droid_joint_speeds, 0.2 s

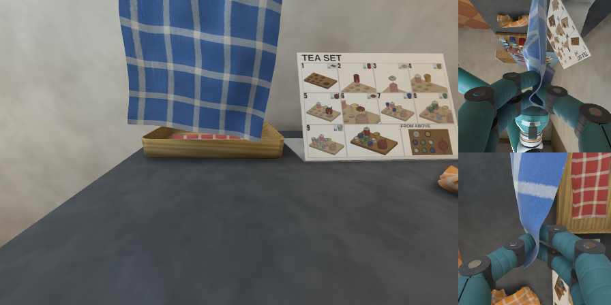R joints 135 54 -71 83 120 -102 65, 482 -63 1156, -1 16 -99, 100 2 -1, 0, tips 0 -7 146, 12 4 147, -12 3 148. L joints 135 90 -94 98 -13 62 25, 481 134 1187, 0 -89 -45, 100 0 0, 0, tips 0 9 147, 12 -4 147, -12 -4 148. Torso joints 410. Base. Head 0 23. Camera 192 0 975, 92 0 -39, 0 -100 0

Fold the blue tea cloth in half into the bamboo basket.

[0.15, -0.18, -0.08, -0.26, -0.05, -0.28, -0.06, 1.00, 0.000, 0.000, 0.000, 0.000, 0.000, 0.000, 0.000, 0.000, 0.000, -0.15, 0.06, 0.04, 0.04, 0.18, -0.08, -0.21, 1.00, 0.000, 0.000, 0.000, 0.000, 0.000, 0.000, 0.000, 0.000, 0.000, 0.000, 0.000, 0.000, 0.00, 0.00, 0.00]
